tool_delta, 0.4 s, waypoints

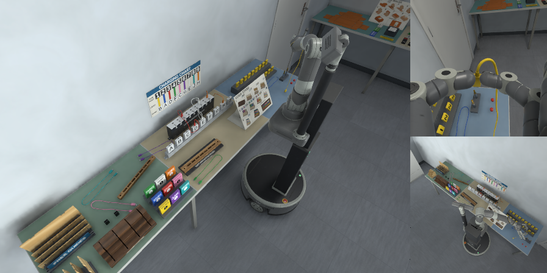R 768 927 1776, 46 32 83, 82 19 -53, 5, tips 0 -17 158, 30 103 173, 0 12 161, -30 106 172. Base. Camera 1442, 0 76 65, 100 0 0

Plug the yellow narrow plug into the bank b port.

R623427424483508480495t500510495i500504497m500485491r500502499 B500500500
